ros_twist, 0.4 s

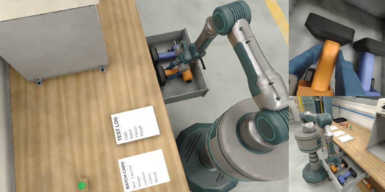R 529 -226 45, 42 31 -86, 70 -71 8, 41. Camera 344 411 1332, 16 -31 -94, -86 -52 2

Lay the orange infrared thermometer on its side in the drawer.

twist: {linear: {x: 0.000, y: 0.000, z: -0.005}, angular: {x: 0.00, y: 0.00, z: 0.00}}
gripper: {position: 0.032}
